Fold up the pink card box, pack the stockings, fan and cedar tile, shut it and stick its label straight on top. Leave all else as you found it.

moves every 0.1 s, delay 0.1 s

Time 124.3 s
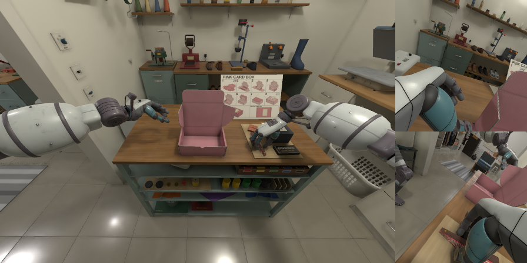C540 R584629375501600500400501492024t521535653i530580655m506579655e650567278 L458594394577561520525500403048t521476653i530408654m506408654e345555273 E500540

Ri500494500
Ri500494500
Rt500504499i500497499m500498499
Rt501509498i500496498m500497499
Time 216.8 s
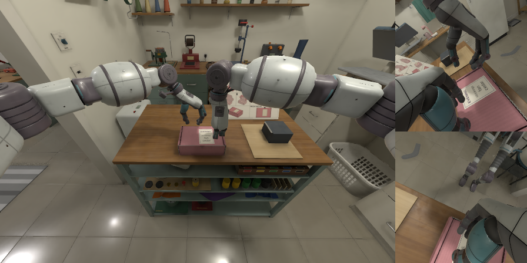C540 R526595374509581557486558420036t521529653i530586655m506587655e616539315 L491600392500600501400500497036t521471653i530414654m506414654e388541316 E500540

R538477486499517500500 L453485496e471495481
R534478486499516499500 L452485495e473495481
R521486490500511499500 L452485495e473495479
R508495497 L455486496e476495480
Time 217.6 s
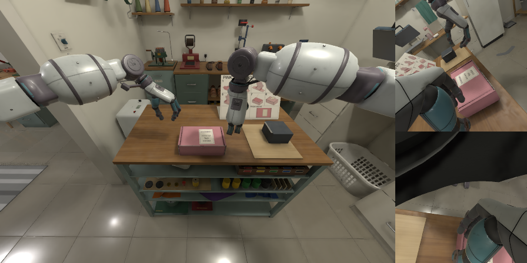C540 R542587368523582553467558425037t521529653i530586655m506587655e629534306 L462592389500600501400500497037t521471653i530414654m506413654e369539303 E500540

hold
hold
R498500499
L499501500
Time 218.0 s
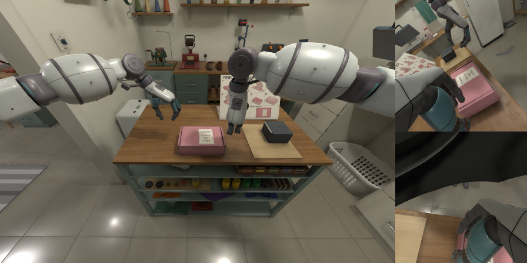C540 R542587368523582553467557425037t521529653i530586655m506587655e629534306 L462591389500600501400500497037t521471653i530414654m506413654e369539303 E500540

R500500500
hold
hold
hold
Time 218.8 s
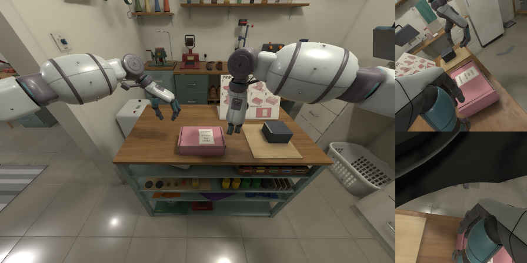C540 R542587368523582553467557425037t521529653i530586655m506587655e628534306 L461591389500600500400500497037t521471653i530414654m506413654e368539303 E500540

hold
hold
hold
hold
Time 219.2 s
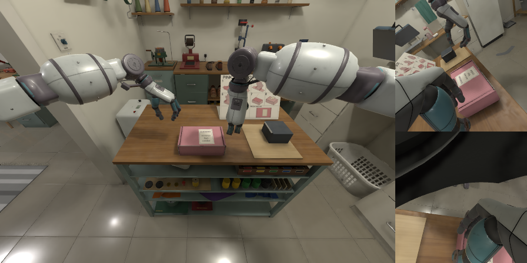C540 R542587368523582553467557425037t521529653i530586655m506587655e628534306 L461591389500600500400500497037t521471653i530414654m506413654e368539303 E500540

done
